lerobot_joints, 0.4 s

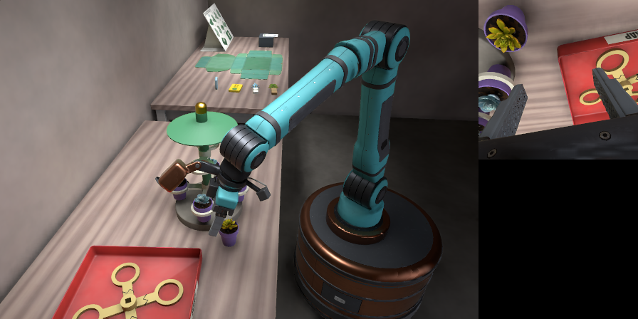R joints -29 7 100 -16 59 49, 710 298 153, 32 -8 -94, 23 97 0, 77. Base. Camera 779 913 747, -18 -81 -56, -97 22 -1
{"j1.pos": -28.7, "j2.pos": 7.1, "j3.pos": 100.4, "j4.pos": -15.5, "j5.pos": 58.7, "j6.pos": 48.7, "grip.pos": 70, "forward.pos": 0.0, "left.pos": 0.0, "turn_left.pos": 0.0}

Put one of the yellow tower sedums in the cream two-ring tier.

{"j1.pos": -33.0, "j2.pos": 7.0, "j3.pos": 103.2, "j4.pos": -32.5, "j5.pos": 58.7, "j6.pos": 76.9, "grip.pos": 70, "forward.pos": 0.0, "left.pos": -0.1, "turn_left.pos": 0.0}
